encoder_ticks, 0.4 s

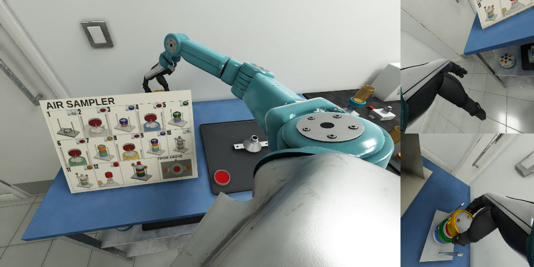R joints 75 55 -52 67 82 -67 -18, 616 -419 999, 0 0 -100, 92 39 0, 67, tips 15 3 125, 22 85 126, 4 85 125. L joints 5 10 -13 144 0 -107 16, 364 196 892, -6 0 -100, -100 0 6, 96, tips 15 12 123, 21 -106 124, 4 -106 125. Torso joints 303. Base. Head -53 46. Camera 119 -64 1360, 42 -55 -72, -80 -61 0
2901,2673,1456,2811,2977,1287,1838,67,15,3,125,22,85,126,4,85,125,2103,2161,1906,3687,2053,833,2230,96,15,12,123,21,-106,124,4,-106,125,303,0,0,2048,1449,2570

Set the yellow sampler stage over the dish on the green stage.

2840,2662,1460,2793,2982,1345,1809,52,17,17,125,21,76,125,4,80,125,2103,2161,1906,3688,2053,833,2230,96,15,12,123,21,-106,124,4,-106,125,303,0,0,2048,1449,2570
